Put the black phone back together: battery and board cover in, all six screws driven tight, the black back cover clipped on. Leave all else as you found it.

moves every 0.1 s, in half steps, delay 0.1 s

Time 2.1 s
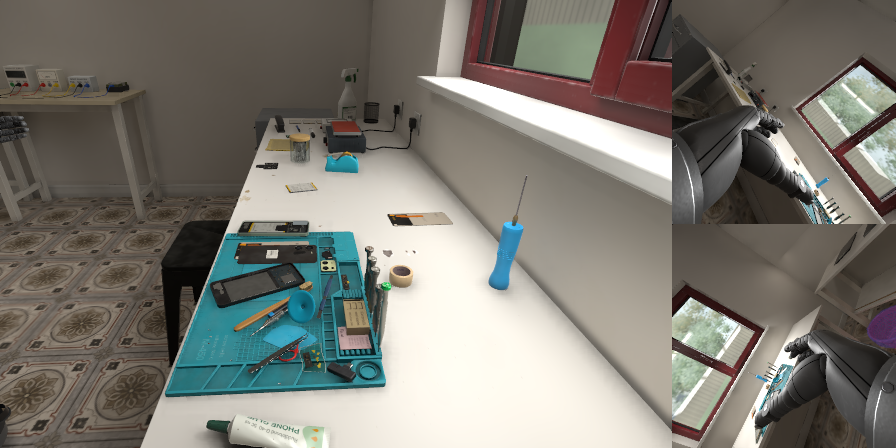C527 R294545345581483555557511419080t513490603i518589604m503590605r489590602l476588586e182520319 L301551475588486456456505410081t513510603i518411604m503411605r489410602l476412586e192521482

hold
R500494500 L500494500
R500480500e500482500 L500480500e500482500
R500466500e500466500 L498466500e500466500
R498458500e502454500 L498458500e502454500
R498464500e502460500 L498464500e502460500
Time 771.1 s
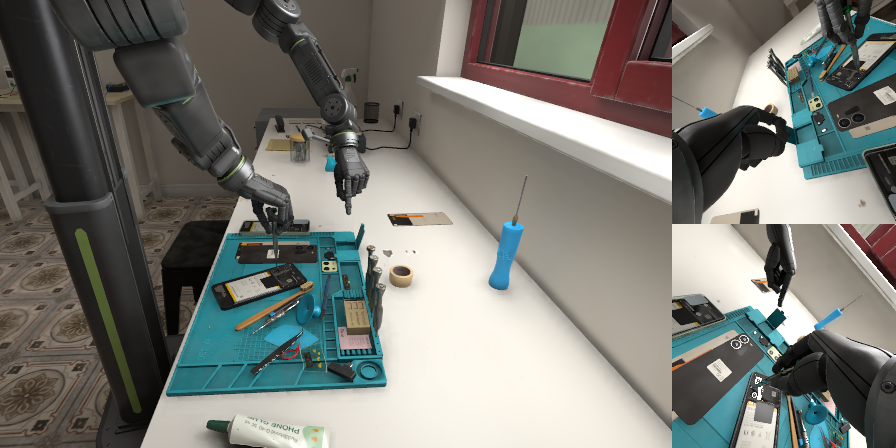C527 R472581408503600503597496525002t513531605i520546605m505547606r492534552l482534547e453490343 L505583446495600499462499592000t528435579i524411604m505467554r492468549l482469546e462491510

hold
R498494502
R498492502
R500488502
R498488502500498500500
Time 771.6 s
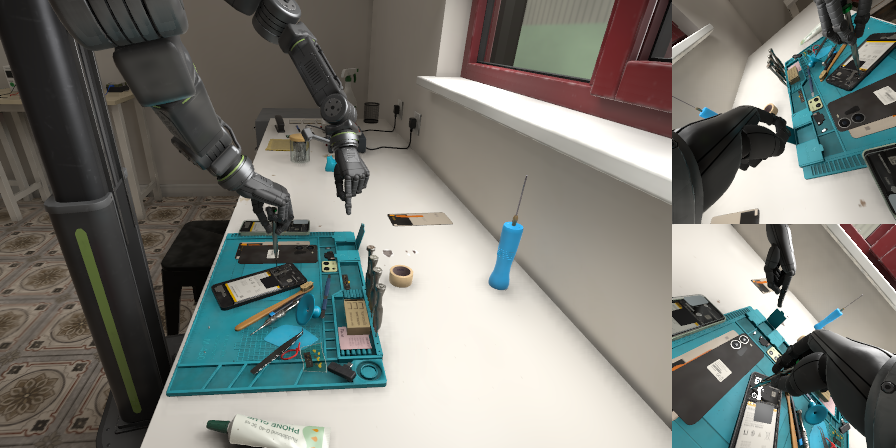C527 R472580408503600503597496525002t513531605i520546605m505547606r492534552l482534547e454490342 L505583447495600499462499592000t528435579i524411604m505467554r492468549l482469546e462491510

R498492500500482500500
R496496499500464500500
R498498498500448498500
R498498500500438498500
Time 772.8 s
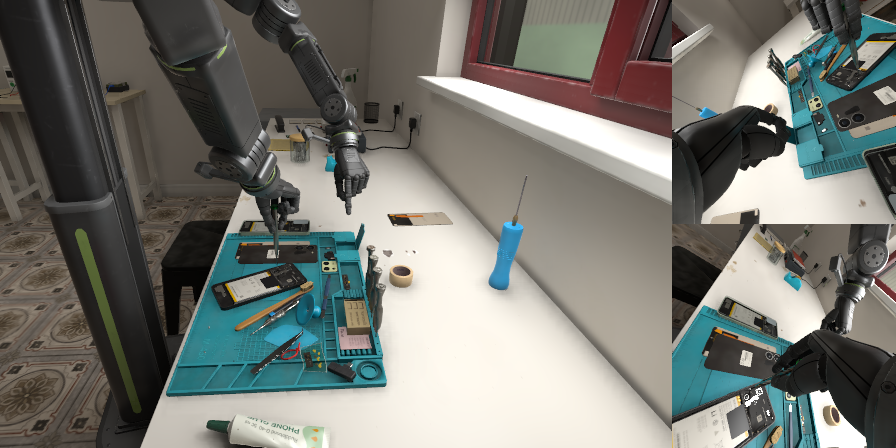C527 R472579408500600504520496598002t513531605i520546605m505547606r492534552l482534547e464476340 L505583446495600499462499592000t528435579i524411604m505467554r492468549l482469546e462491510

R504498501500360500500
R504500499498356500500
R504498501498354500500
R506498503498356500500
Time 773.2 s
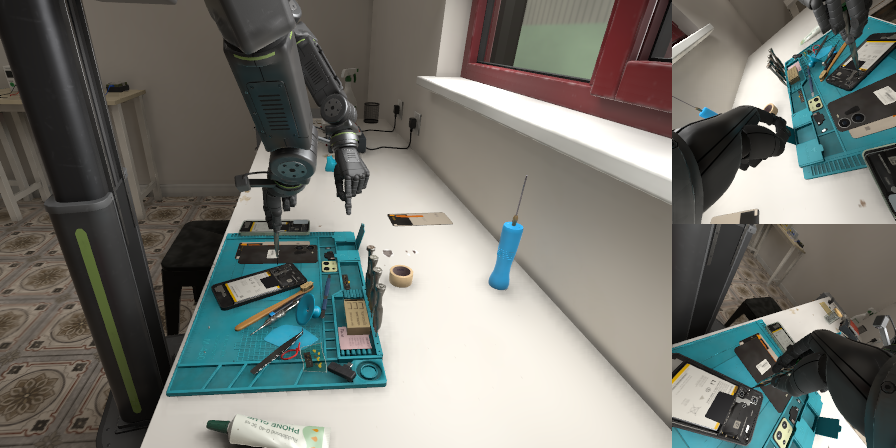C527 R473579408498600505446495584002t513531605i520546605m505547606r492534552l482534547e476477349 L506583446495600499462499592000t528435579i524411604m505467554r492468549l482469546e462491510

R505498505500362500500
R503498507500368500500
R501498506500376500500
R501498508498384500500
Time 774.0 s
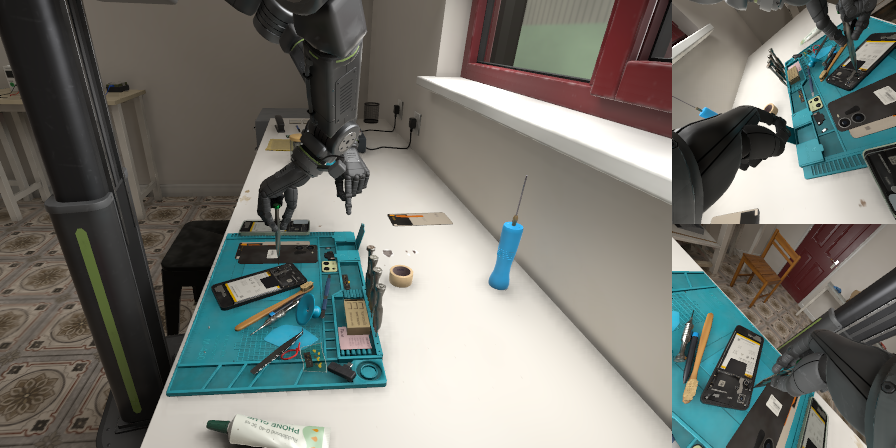C527 R474579409495600499406495467002t513531605i520546605m505547606r492534552l482534547e492479376 L506583447495600499462499592000t528435579i524411604m505467554r492468549l482469546e462491510

R497498506500432500500
R495498505500442500500
R497498504500460500500
R497498504500478500500
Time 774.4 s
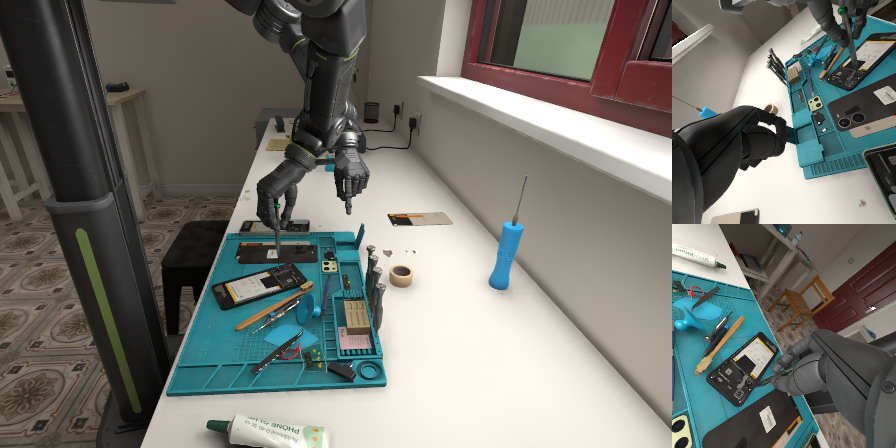C527 R474579409495600498424495435002t513531605i520546605m505547606r492534552l482534547e495480383 L506583447495600499462499592000t528435579i524411604m505467554r492468549l482469546e462491510

hold
hold
hold
hold
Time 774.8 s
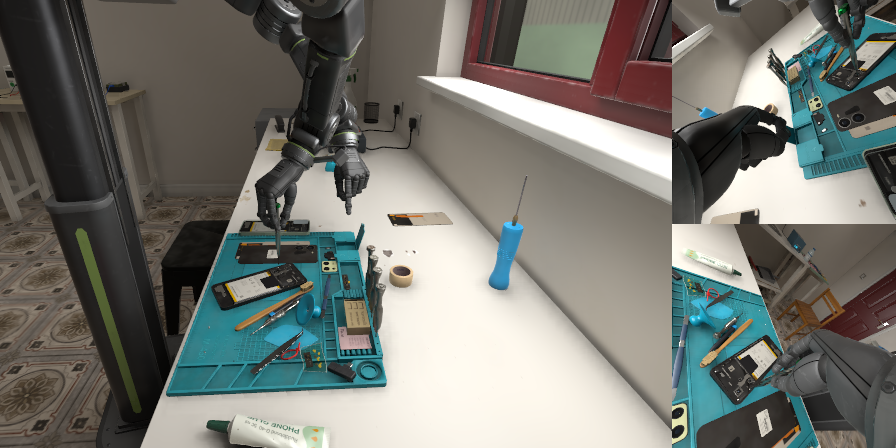C527 R474579410495600498429495430002t513531605i520546605m505547606r492534552l482534547e495480384 L506583447495600499462499592000t528435579i524411604m505467554r492468549l482469546e462491510

hold
R496500499
R496502499
R496504497
R496504499
R498504500
R498504502
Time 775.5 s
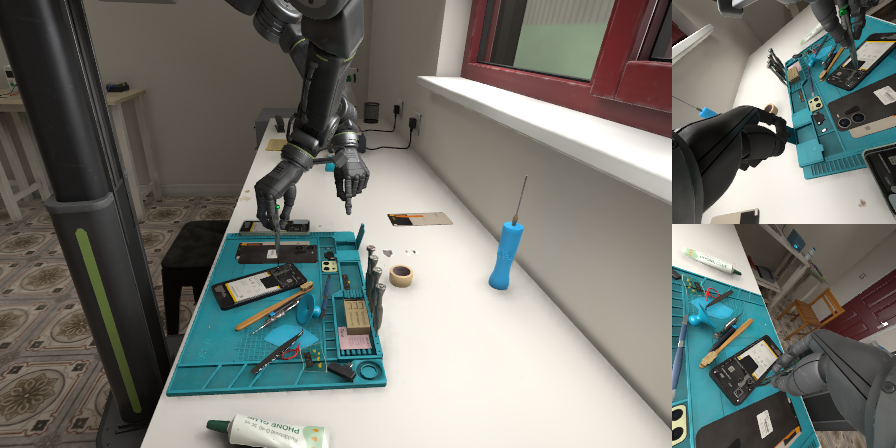C527 R473580409495600498429495430002t513531605i520546605m505547606r492534552l482534547e495480384 L506583447495600499462499592000t528435579i524411604m505467554r492468549l482469546e462491510

hold
hold
hold
hold
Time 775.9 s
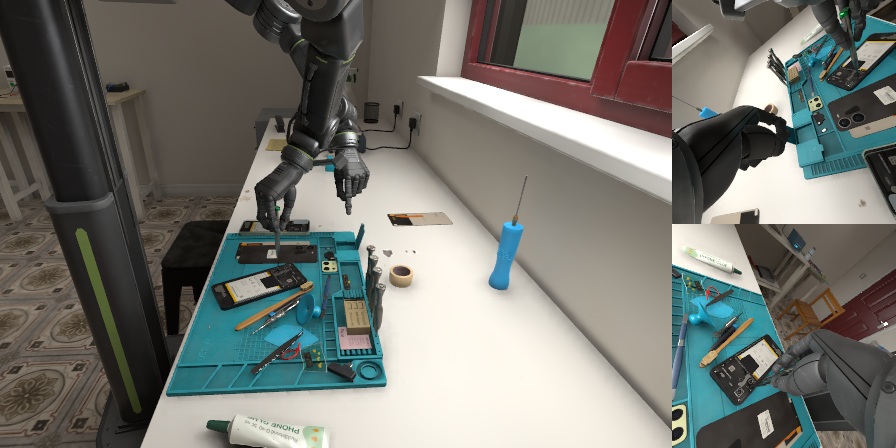C527 R473581409495600498429495430002t513531605i520546605m505547606r492534552l482534547e494481384 L506583447495600499462499592000t528435579i524411604m505467554r492468549l482469546e462491510

hold
hold
hold
hold
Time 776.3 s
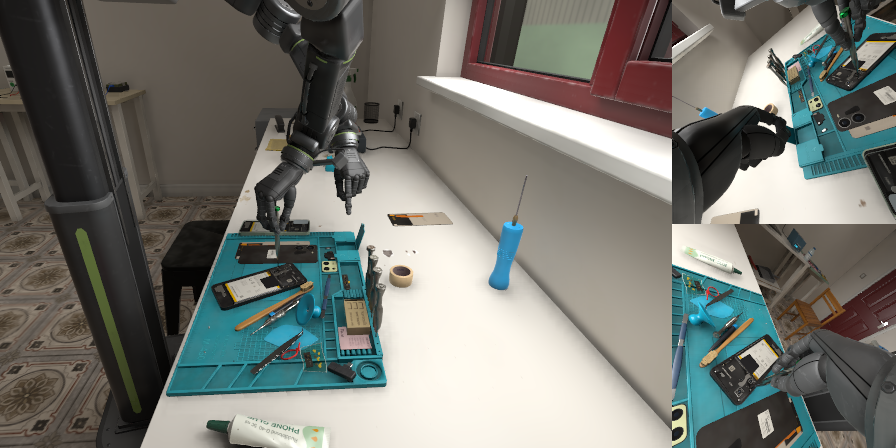C527 R473581409495600498429495430002t513531605i520546605m505547606r492534552l482534547e494481384 L506583447495600499462499592000t528435579i524411604m505467554r492468549l482469546e462491510

hold
hold
hold
R498496502
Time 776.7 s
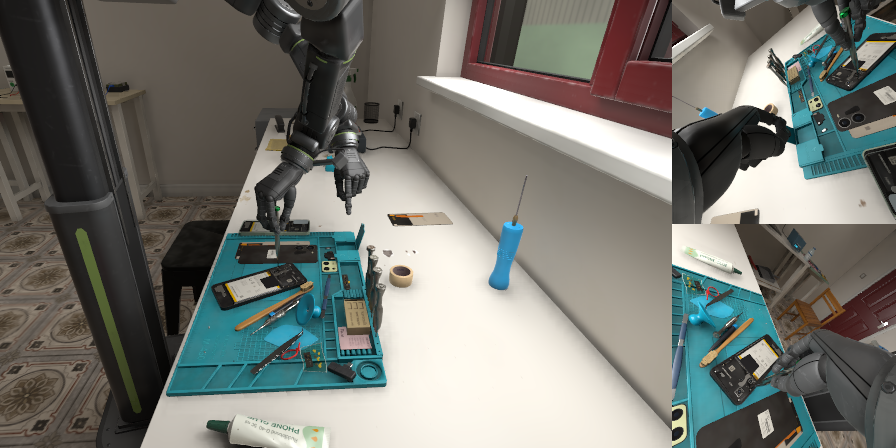C527 R473581409495600498429495430002t513531605i520546605m505547606r492534552l482534547e494481384 L506583447495600499462499592000t528435579i524411604m505467554r492468549l482469546e462491510

R498494502
hold
R498494502
hold
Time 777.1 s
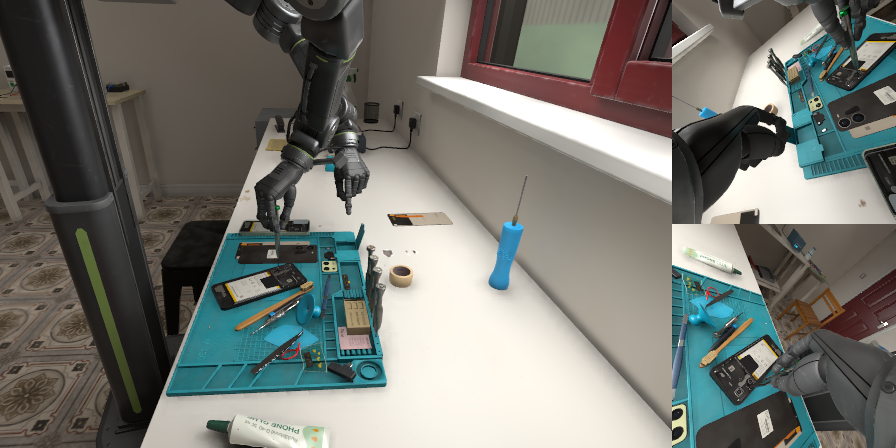C527 R473580409495600498429495430002t513531605i520546605m505547606r492534552l482534547e495480384 L506583447495600499462499592000t528435579i524411604m505467554r492468549l482469546e462491510

hold
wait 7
R498500500
R498502500
R498504500
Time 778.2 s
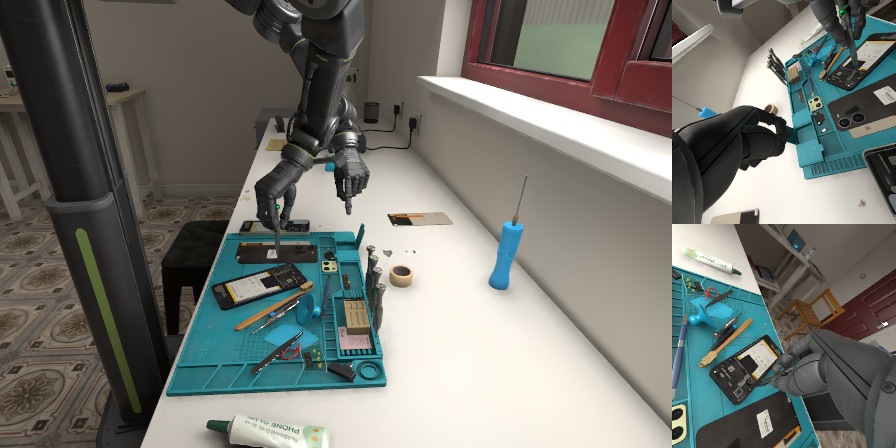C527 R473580409495600498429495430002t513531605i520546605m505547606r492534552l482534547e495480384 L506583447495600499462499592000t528435579i524411604m505467554r492468549l482469546e462491510

R496504501
R498504502
hold
hold
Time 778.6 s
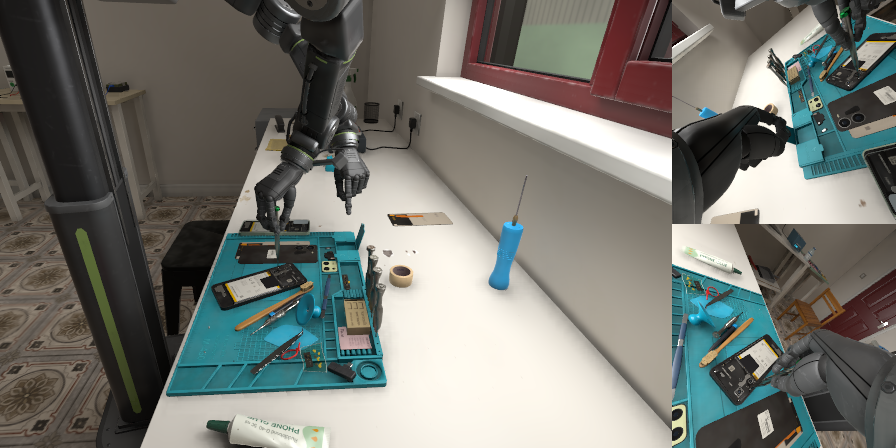C527 R473581409495600498429495430002t513531605i520546605m505547606r492534552l482534547e494481384 L506583447495600499462499592000t528435579i524411604m505467554r492468549l482469546e462491510

hold
hold
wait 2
R496496501
R496494501
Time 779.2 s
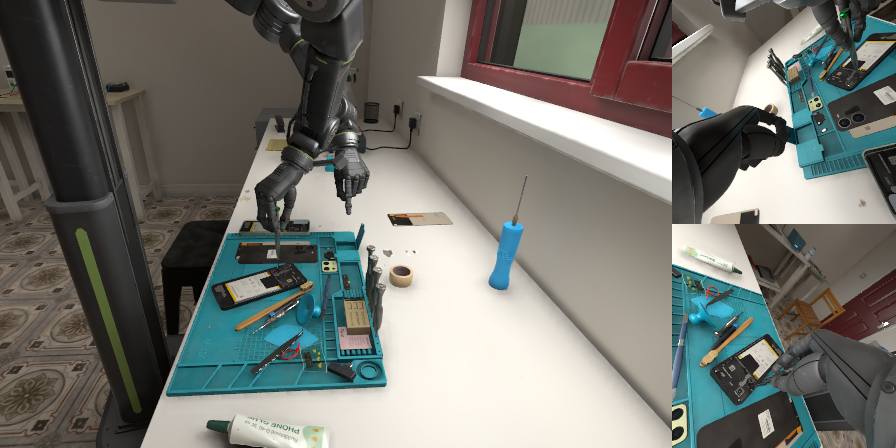C527 R473581409495600498429495430002t513531605i520546605m505547606r492534552l482534547e494481384 L506583447495600499462499592000t528435579i524411604m505467554r492468549l482469546e462491510

R498492502
hold
hold
hold
